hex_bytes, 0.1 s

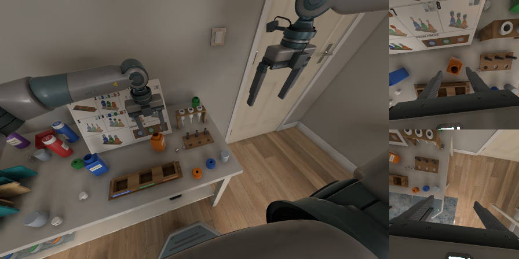R 263 269 400, 0 100 0, 95 0 32, 128. L -183 438 394, 0 100 0, 92 0 39, 74. Base. Camera 1382, 0 74 67, 100 -1 0

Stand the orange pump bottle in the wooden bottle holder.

8008008008008008000007F780B8578008008006CF800800800
